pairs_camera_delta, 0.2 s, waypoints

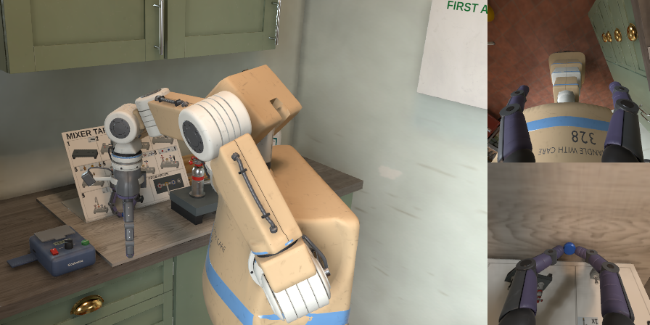R -397 164 1857, -6 93 36, -75 20 -63, 16, tips 0 -15 146, 0 17 147. L -237 145 1154, -5 93 35, -22 -36 91, 126, tips 0 75 146, 0 -74 147. Base. Camera 864, 6 -93 -35

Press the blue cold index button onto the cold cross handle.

R: position x=+0 y=-1 z=+0 grip=-15 thumb thumb_x=+0 thumb_y=+5 thumb_z=-2 index index_x=+0 index_y=-9 index_z=-3 | L: position x=+0 y=+0 z=+0 | base forward=+0 left=+0 turn_left=+0.0
